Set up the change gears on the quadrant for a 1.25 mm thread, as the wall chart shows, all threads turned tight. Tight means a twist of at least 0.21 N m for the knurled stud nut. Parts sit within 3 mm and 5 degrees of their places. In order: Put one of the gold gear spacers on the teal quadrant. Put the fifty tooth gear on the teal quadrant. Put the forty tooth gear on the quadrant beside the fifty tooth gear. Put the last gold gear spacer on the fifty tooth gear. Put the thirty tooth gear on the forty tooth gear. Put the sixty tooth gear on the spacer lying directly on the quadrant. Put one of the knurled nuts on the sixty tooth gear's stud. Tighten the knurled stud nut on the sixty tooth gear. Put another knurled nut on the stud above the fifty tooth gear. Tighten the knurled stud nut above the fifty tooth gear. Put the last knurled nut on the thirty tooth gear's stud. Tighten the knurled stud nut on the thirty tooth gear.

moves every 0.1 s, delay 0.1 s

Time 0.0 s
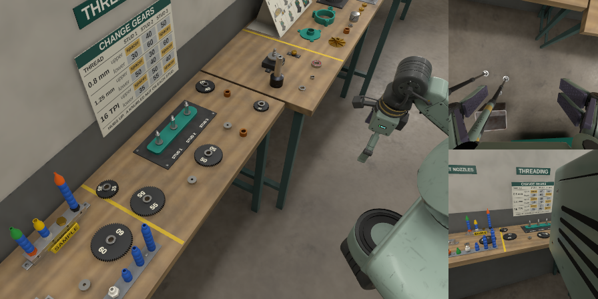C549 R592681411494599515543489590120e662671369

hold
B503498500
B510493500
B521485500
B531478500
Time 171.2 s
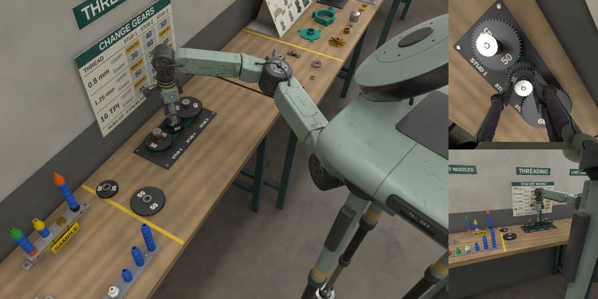C549 R448731488500600500444500583039e537685485

R500500500499445500500
R500500500500444500500
R500500500500444500500
R500500500500444500500
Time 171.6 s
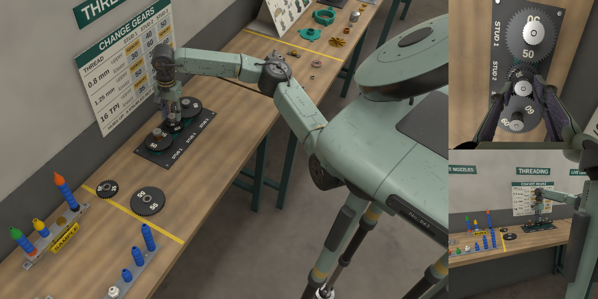C549 R448731488500600500401500515039e537686485

R500500500500445500500
R500500500500445500500
R500500500500446500500
R500500500500448500480
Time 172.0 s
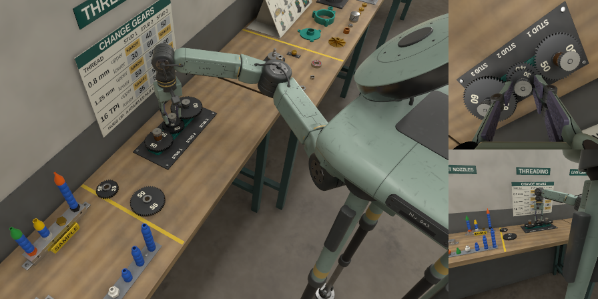C549 R448731488500600500416500446039e537686485

R500500500500469500500
R500500500501492500500e498503500
R500500500501510500500
R500500500500522500500
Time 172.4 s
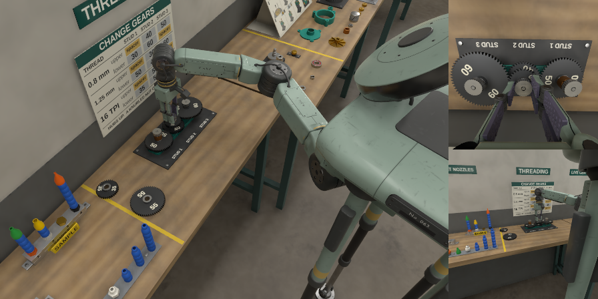C549 R448731489500600500449500414030e536688485

R500500500500536500500
R500500500500548500500
R500500500500552500500
R500500500500553501500
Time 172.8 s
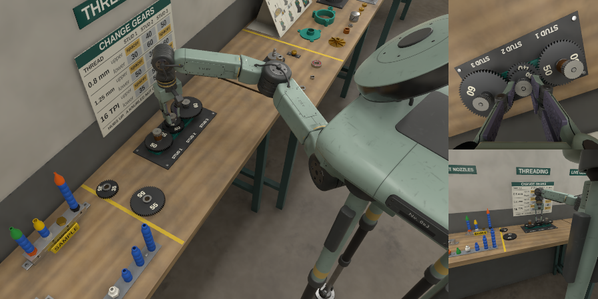C549 R448731488500600500414500448029e536687485

R500500500500554501500
R500500500500554501500
R500500500500553501500
R500500500500553501500e501501501
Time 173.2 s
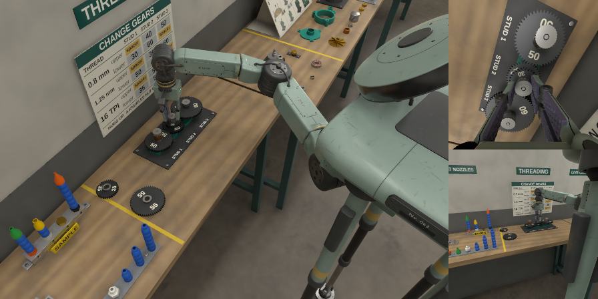C549 R448731488500600500406500535029e536685485

R500500500500554501500
R500500500501553500500
R500500500501554500500
R500500500501553500500
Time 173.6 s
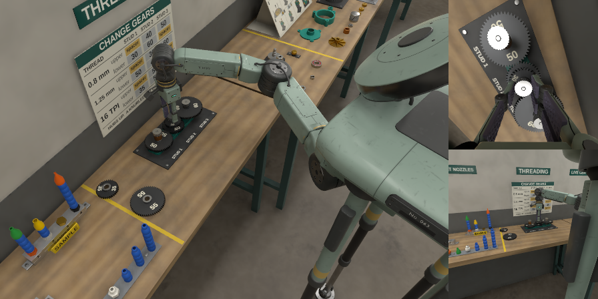C549 R448731488500600500460500592029e536685485

R501500500501553500500
R501500500501553500500
R501500500501553500500
R501500500501552500500
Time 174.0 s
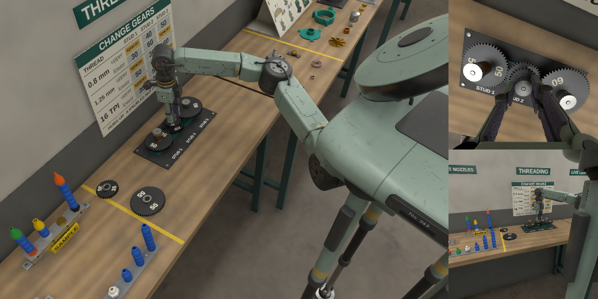C549 R448731488500600500538500593029e537683484

R501500500500554500500
R501500500500553500500e500500500
R501500500500553500500
R501500500500553500500
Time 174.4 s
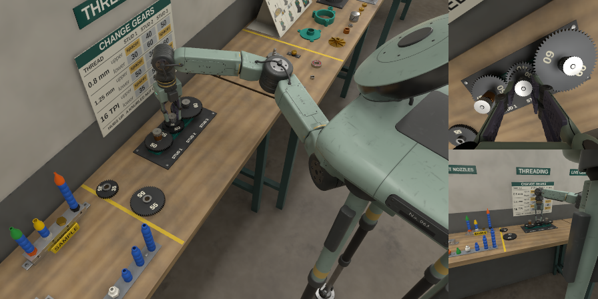C549 R448731488500600500589500546029e537683484

R501500499500554500500
R501500499500554500500
R501500499500554500500
R501500499500553500500
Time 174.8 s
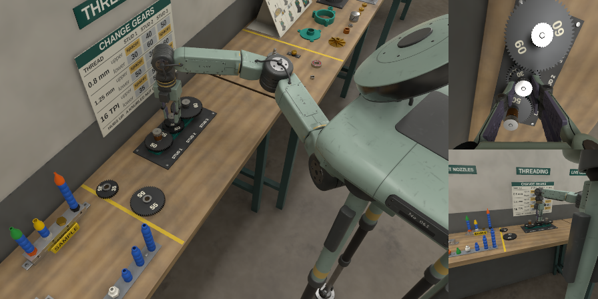C549 R448731489500600500591500459030e538680484

R500500500500553500500
R501500500500550500500
R501500499500536500500
R500500500500521500500
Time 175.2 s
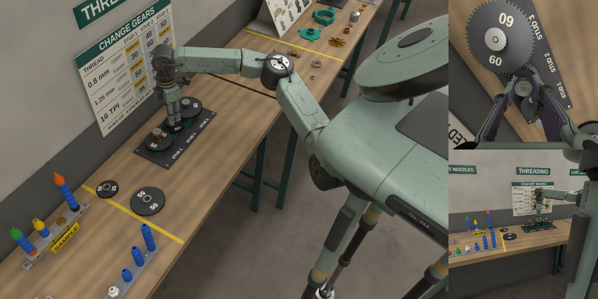C549 R448731488500600501540501408030e538678484

R501500500499509500500
hold
hold
R500500499500500499511
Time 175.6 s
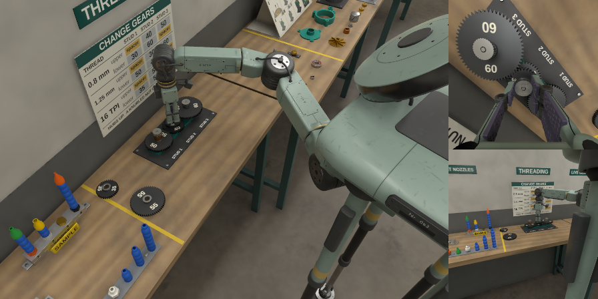C549 R448731489499600500529500404029e538678484

hold
hold
hold
R500498500500500500519
